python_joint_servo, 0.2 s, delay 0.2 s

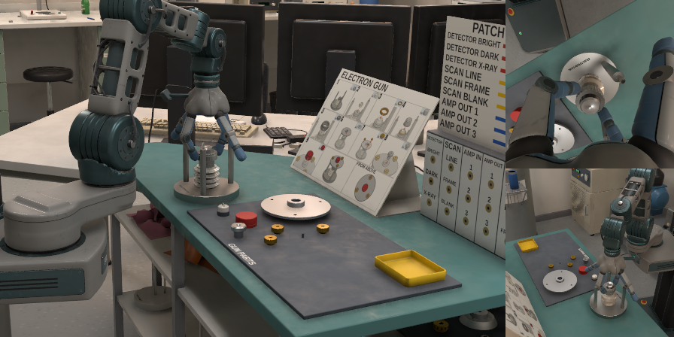R joints -42 -8 11 106 0 63 17, 411 388 109, 0 0 -100, 83 56 0, 51, tips 0 -35 157, 123 0 139, 0 35 157, -124 0 138. Torso joints 586. Base. Camera 217 -1446 625, 16 94 -29, 99 -16 2
arm.servo_j([-0.736, -0.143, 0.194, 1.845, -0.006, 1.099, 0.296])
arm.gripper.move(0.051)
arm.move_thumb(0.000, -0.035, 0.157)
arm.move_index(0.123, 0.000, 0.139)
arm.move_middle(0.000, 0.035, 0.157)
arm.move_ring(-0.124, 0.000, 0.138)
torso.move(0.586)
base.move(0.000, 0.000, 0.000)

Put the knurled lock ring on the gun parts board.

arm.servo_j([-0.715, -0.173, 0.197, 1.839, -0.007, 1.104, 0.165])
arm.gripper.move(0.033)
arm.move_thumb(0.000, -0.026, 0.154)
arm.move_index(0.119, 0.000, 0.143)
arm.move_middle(0.000, 0.018, 0.151)
arm.move_ring(-0.120, 0.000, 0.142)
